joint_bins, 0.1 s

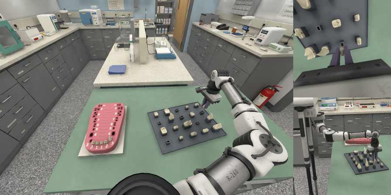R joints 74 88 -83 68 85 -95 -108, 729 -411 91, 1 -1 -100, 98 21 0, 14. Torso joints 674. Base. Head -3 42. Camera 254 -5 612, 74 -5 -67, -6 -100 0

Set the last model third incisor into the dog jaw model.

131 133 131 141 134 122 148 0 127 128 128 128 128 128
